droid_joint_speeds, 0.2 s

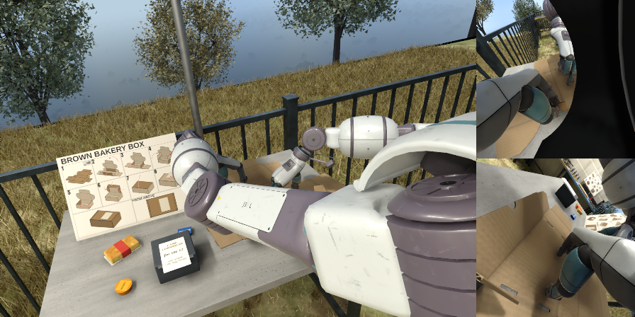R joints 80 33 -73 85 84 -51 -57, 755 -8 22, 27 2 -96, -6 100 0, 54, tips 18 6 152, 20 107 154, 9 54 91. L joints 84 16 -46 35 87 -95 -69, 827 149 54, -34 -2 -94, -6 100 0, 0, tips 22 -51 152, 30 -69 152, 6 -70 151. Torso joints 490. Base. Camera -52 454 722, 82 -30 -49, -40 -91 -10

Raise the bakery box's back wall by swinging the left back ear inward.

[0.01, 0.00, 0.00, 0.01, -0.01, 0.00, 0.02, 0.57, 0.000, 0.000, 0.000, 0.000, 0.000, 0.000, 0.000, 0.000, 0.000, -0.18, 0.22, 0.01, 0.61, 0.01, 0.11, 0.22, 1.00, 0.003, -0.009, -0.005, 0.000, 0.000, 0.000, 0.001, 0.004, -0.006, -0.001, 0.000, 0.000, 0.00]
